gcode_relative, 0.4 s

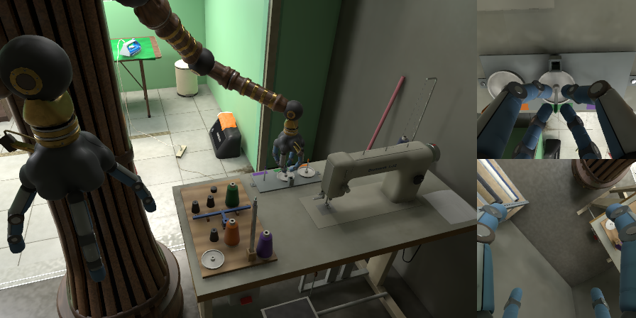R 679 -2 553, 0 0 -100, 0 100 0, 195, tips 0 -110 179, 109 0 179, 0 109 179, -109 0 179. L 179 801 68, 1 2 -100, 56 -83 -1, 28, tips 0 24 179, 23 0 179, 0 -23 179, -23 -1 179. Base. Camera 1165 37 1010, -71 37 -60, 45 89 3

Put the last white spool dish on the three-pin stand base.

T1 G91 G1 X-0.3 Y-0.5 Z0.1
T2 G91 G1 X24.4 Y-44.0 Z62.0 A0.0 B0.0 C-2.3 S48.3
T2 M100 (thumb) 0.0 3.5 0.0
T2 M100 (index) 3.0 0.0 0.0
T2 M100 (middle) 0.0 -3.6 -0.1
T2 M100 (ring) -3.0 0.5 0.0
